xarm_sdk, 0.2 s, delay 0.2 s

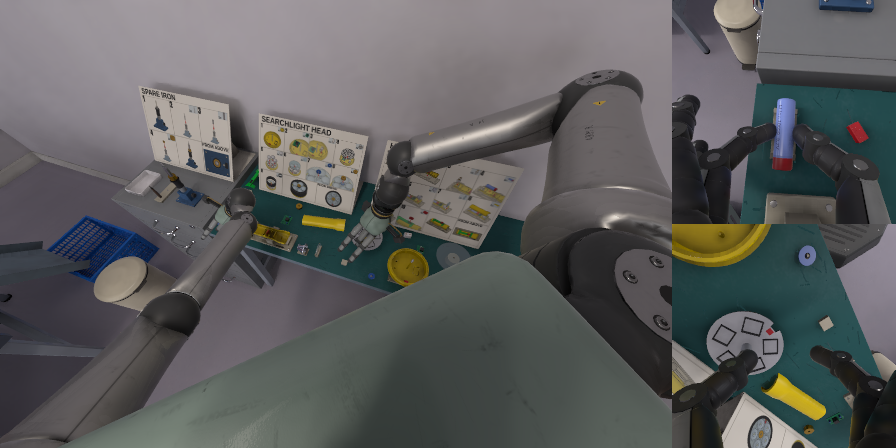R 399 -262 111, 2 13 -99, -32 94 12, 48, tips 0 -34 144, 23 102 129, 0 32 146, -23 102 129. L 701 178 43, 39 49 -78, 74 -67 -4, 13, tips 0 17 145, 23 -81 144, 0 -14 146, -23 -81 144. Base. Head -23 57. Camera 120 -29 748, 49 -21 -84, -39 -92 0
right.set_servo_cartesian([399.3, -262.5, 111.1, 173.2, 3.6, -161.9])
right.set_gripper_position(324)
right.move_thumb(0.0, -33.9, 144.5)
right.move_index(23.0, 102.2, 129.4)
right.move_middle(0.0, 31.9, 146.3)
right.move_ring(-23.0, 102.3, 129.2)
left.set_servo_cartesian([700.7, 178.2, 43.2, -176.7, -38.8, 46.1])
left.set_gripper_position(86)
left.move_thumb(0.0, 16.6, 144.8)
left.move_index(23.0, -80.8, 144.0)
left.move_middle(0.0, -13.9, 146.3)
left.move_ring(-23.0, -80.8, 144.0)
base.move(0.0, 0.0, 0.0)
head.move(-23.3, 57.4)

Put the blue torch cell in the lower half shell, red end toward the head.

right.set_servo_cartesian([399.2, -262.4, 111.2, 173.2, 3.6, -161.9])
right.set_gripper_position(328)
right.move_thumb(0.0, -34.1, 144.5)
right.move_index(23.0, 101.9, 129.8)
right.move_middle(0.0, 32.7, 146.2)
right.move_ring(-23.0, 101.8, 129.3)
left.set_servo_cartesian([669.4, 130.0, 88.2, -176.9, -39.6, 46.4])
left.set_gripper_position(1)
left.move_thumb(0.0, 8.0, 141.8)
left.move_index(23.0, -79.8, 144.5)
left.move_middle(0.0, -1.3, 141.3)
left.move_ring(-23.0, -79.8, 144.5)
base.move(0.0, 0.1, 0.0)
